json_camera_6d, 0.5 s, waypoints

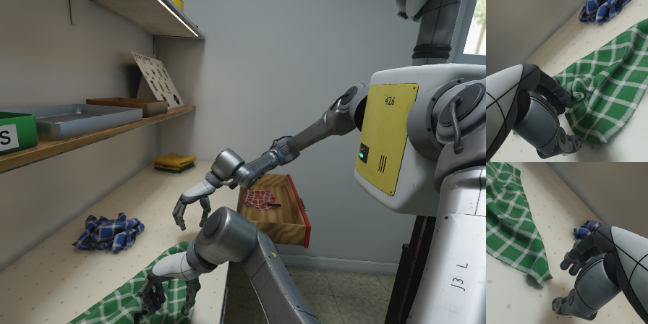R -164 202 876, -10 96 25, -95 -2 -32, 44, tips 14 21 134, 25 80 136, 6 81 135, -11 81 131. L -149 300 570, -11 96 27, 96 16 -21, 43, tips 14 -21 134, 25 -80 135, 6 -80 135, -11 -81 131. Base. Camera 1313, 7 -96 -26
{"right": {"position": [-0.164, 0.202, 0.876], "rotation": [0.305, 0.270, -0.913, -0.947, -0.017, -0.321], "gripper": 0.044, "thumb": [0.014, 0.021, 0.134], "index": [0.025, 0.080, 0.136], "middle": [0.006, 0.081, 0.135], "ring": [-0.011, 0.081, 0.131]}, "left": {"position": [-0.149, 0.300, 0.570], "rotation": [0.242, -0.237, 0.941, 0.965, 0.164, -0.206], "gripper": 0.043, "thumb": [0.014, -0.021, 0.134], "index": [0.025, -0.080, 0.135], "middle": [0.006, -0.080, 0.135], "ring": [-0.011, -0.081, 0.131]}, "base": [0.000, 0.000, 0.000]}

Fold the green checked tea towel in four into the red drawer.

{"right": {"position": [-0.183, 0.216, 0.852], "rotation": [0.325, 0.268, -0.907, -0.941, -0.008, -0.339], "gripper": 0.044, "thumb": [0.013, 0.021, 0.134], "index": [0.025, 0.081, 0.136], "middle": [0.006, 0.080, 0.135], "ring": [-0.011, 0.081, 0.132]}, "left": {"position": [-0.150, 0.302, 0.583], "rotation": [0.050, -0.260, 0.964, 0.993, 0.113, -0.021], "gripper": 0.043, "thumb": [0.014, -0.021, 0.134], "index": [0.025, -0.080, 0.135], "middle": [0.006, -0.080, 0.135], "ring": [-0.011, -0.081, 0.131]}, "base": [0.000, 0.000, 0.000]}
